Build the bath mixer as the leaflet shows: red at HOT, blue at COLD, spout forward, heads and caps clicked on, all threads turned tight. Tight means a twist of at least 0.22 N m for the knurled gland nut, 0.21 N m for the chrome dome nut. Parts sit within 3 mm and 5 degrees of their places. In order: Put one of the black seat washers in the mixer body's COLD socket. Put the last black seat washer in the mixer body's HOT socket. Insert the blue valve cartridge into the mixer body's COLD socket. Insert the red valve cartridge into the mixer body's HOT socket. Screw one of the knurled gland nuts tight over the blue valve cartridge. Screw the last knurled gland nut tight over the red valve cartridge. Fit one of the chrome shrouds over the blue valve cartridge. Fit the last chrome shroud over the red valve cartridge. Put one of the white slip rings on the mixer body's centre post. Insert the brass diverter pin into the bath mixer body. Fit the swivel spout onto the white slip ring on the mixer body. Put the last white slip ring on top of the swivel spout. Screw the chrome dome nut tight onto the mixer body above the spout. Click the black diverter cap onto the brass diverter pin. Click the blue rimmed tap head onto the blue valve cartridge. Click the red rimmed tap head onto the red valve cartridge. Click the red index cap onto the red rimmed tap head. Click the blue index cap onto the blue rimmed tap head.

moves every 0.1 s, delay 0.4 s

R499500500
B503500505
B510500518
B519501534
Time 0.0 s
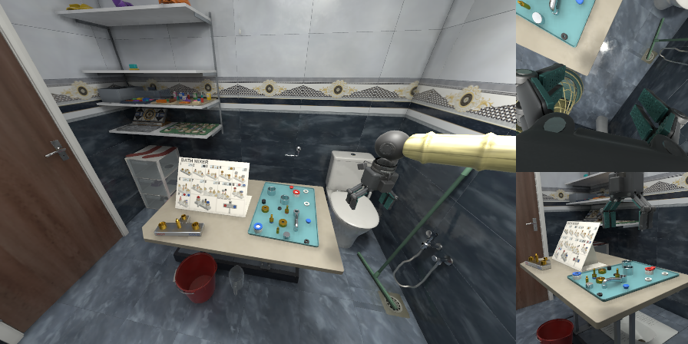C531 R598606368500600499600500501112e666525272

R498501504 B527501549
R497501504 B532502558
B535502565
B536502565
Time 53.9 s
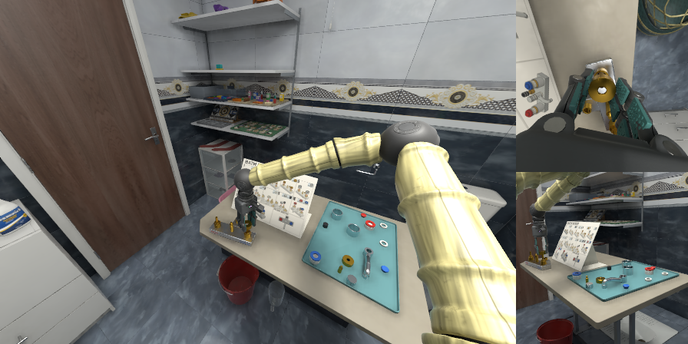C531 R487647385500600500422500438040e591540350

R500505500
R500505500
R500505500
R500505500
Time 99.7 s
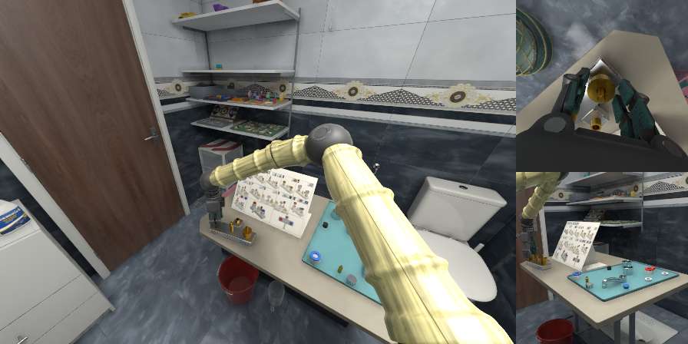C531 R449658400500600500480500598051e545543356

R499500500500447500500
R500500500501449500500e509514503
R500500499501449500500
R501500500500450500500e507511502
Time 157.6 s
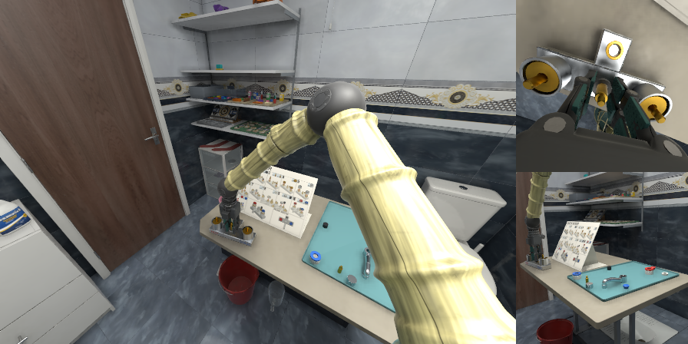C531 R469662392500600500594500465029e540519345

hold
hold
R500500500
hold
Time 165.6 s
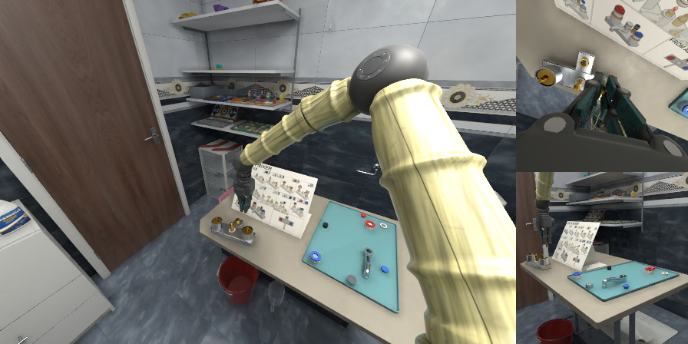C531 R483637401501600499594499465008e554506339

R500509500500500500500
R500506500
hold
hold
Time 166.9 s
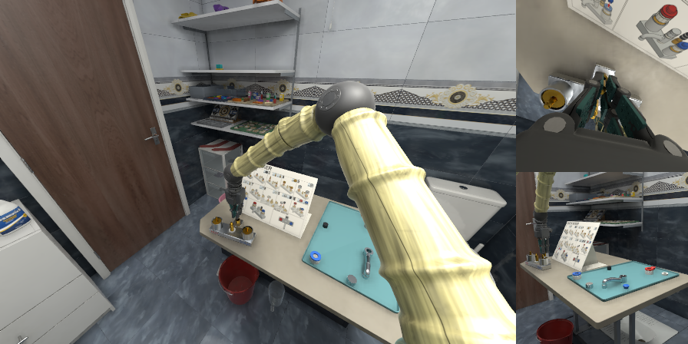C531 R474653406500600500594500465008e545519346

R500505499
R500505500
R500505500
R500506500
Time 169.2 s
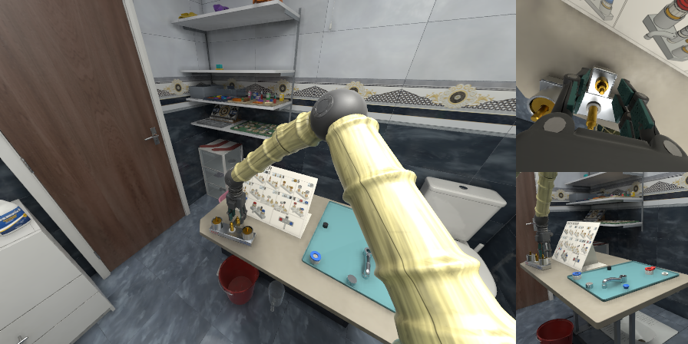C531 R474659406500600500594500465050e543522347

R505470497
R519462493e522473486
R534465489e534470484
R549477485500501500500e541473483
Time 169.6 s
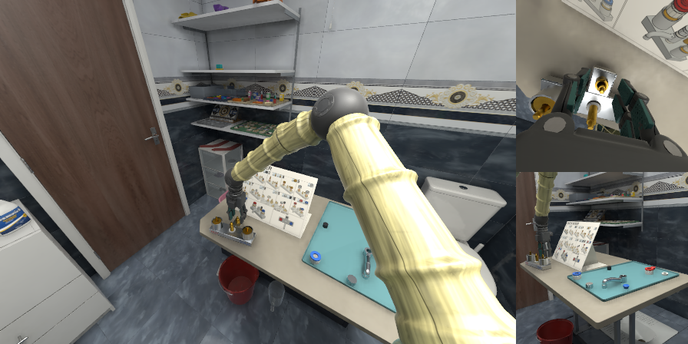C531 R474656406500600500594500465050e544520346

R556489482500502500500e543478483
R559496481499503500500e543482484
R559499482499503500500e541485484
R559502482500503499500e540487484
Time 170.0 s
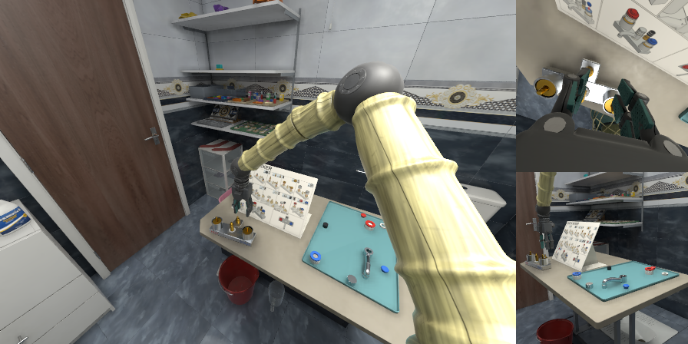C531 R485643403500600500594500465050e552511341

R559502482500503499500
R559502481499503499500
R559502481499503499500e539492480
R559502481500503499500e540494479
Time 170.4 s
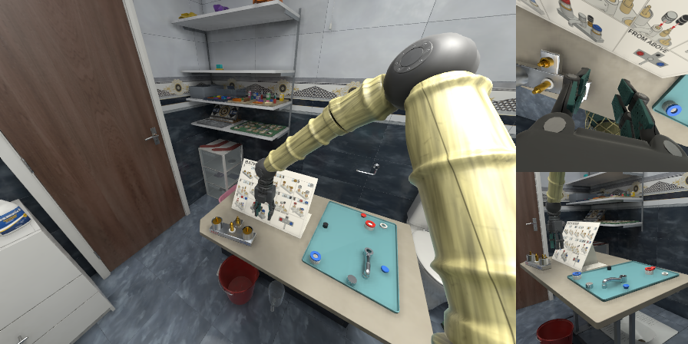C531 R510641394499600500592501461050e571502334

R559503482500504500500e539494478
R559502482500504500500e538495477
R559502482499503499500e538497476
R560501483499503499500e538499474
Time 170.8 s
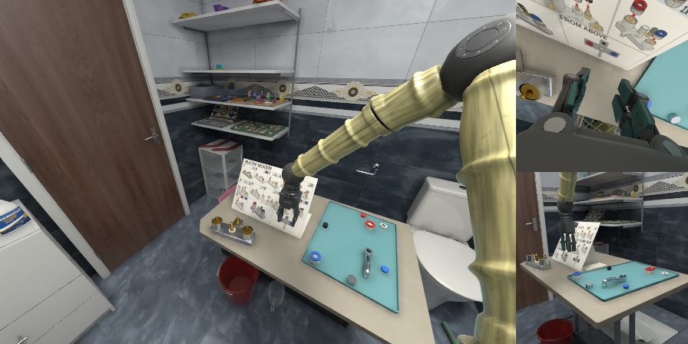C531 R536642386500600500590500457050e588497326

R560502484500503499500e538500473
R560502485500503499500e537501473
R560502485500503499500e536503472
R560501486500503499500e536505470
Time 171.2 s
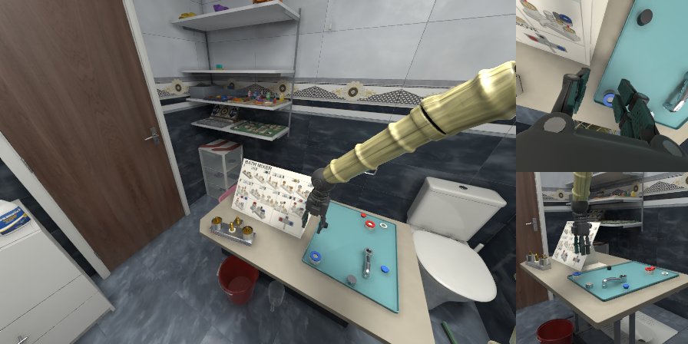C531 R561644378499600500588501452050e606495315

R561503486e535508470
R561506487e534510472
R556510488e529512477
R545516491e522513487
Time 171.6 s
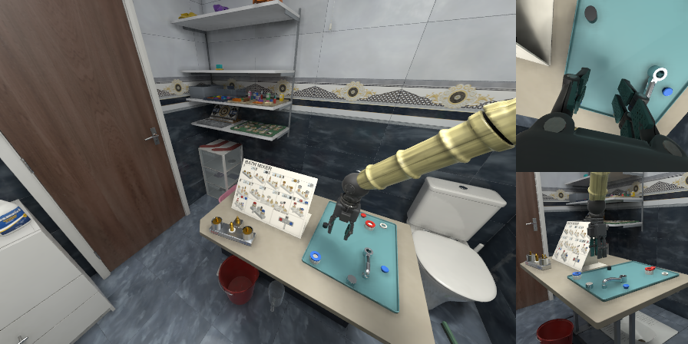C531 R587645371499600500586501448050e624496303

R531519494e514513496
R517517497e505509504
R506511499e499505507
R501506500500501499500e498502506
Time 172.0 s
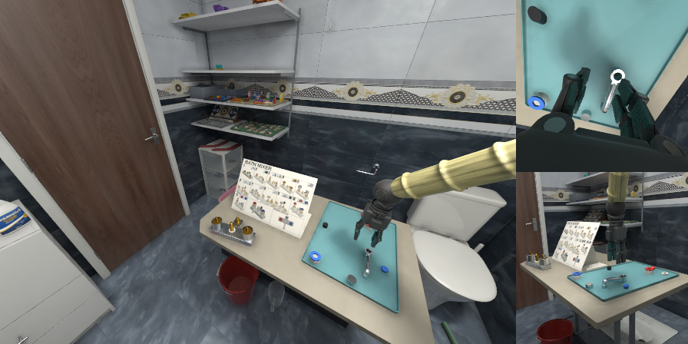C531 R612649366499600500585501448050e639501290

R499503500
hold
hold
hold
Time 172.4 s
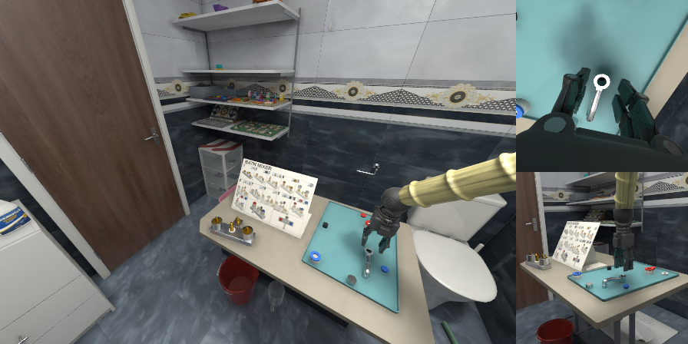C531 R618655364499600500585501448050e644506290

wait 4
R498510498500499500500
R497521497
R498527498e497512518
R499526499e498513517
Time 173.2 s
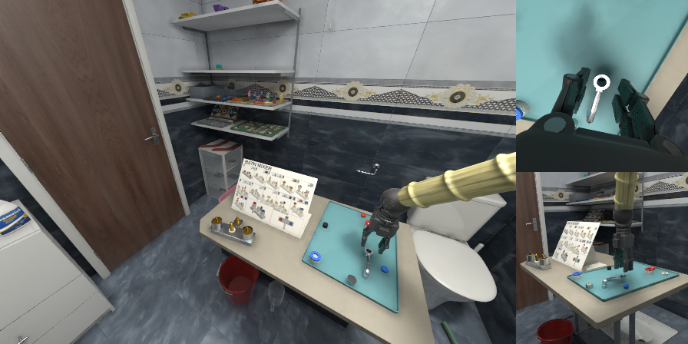C531 R618656364500600500585500447050e643506291

R499520499e499511513
R499511499e499507508
R499504500e499503504
Re500501501
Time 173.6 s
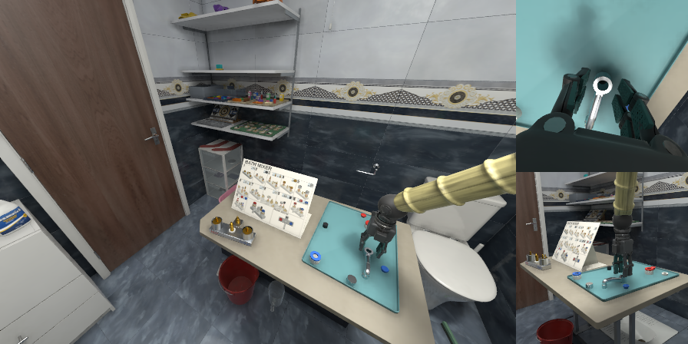C531 R618663364500600500585500448050e642509296

hold
hold
R500500500500500500472
hold
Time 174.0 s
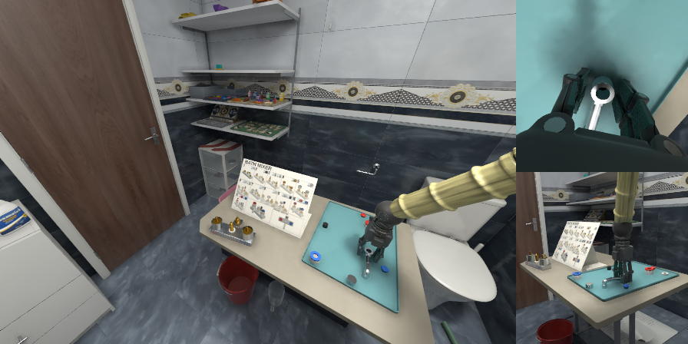C531 R618669363500600500585500448050e642512300

hold
hold
hold
hold
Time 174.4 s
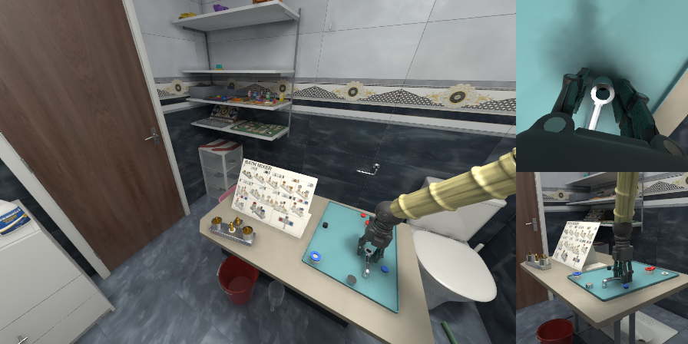C531 R618670364500600500585500448050e642512300

R499491500
R499476500
R496459500e502480475
R491446500e501476469
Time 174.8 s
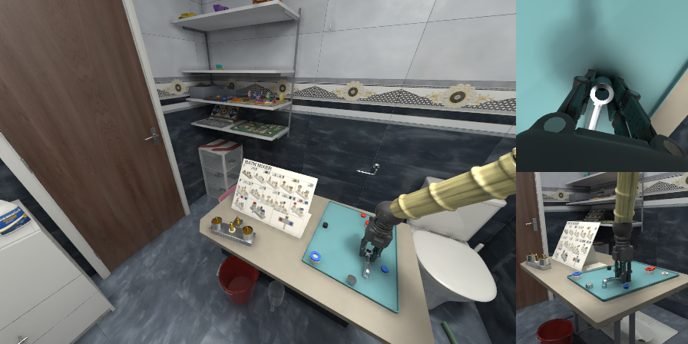C531 R618670364500600500585500448031e642512300

R477447504e492475479
R457461508499499500500e479478499
R442477511499498500500e469482518
R436487513499497500500e466487526
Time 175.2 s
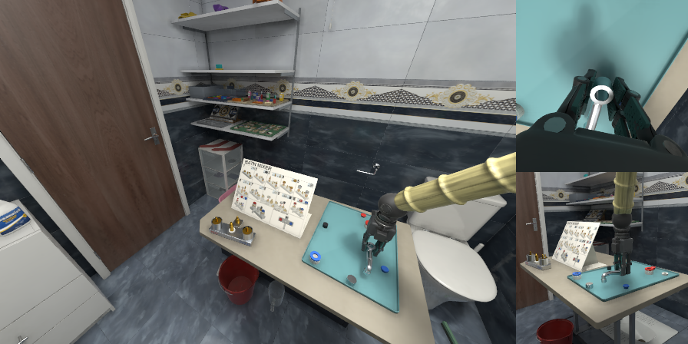C531 R617658364500600501585501448031e642507294

R434492512500497501500e465491529
R435496512500496501500e464495531
R435498512500496501500e463497531
R434498513500496501500e461498530
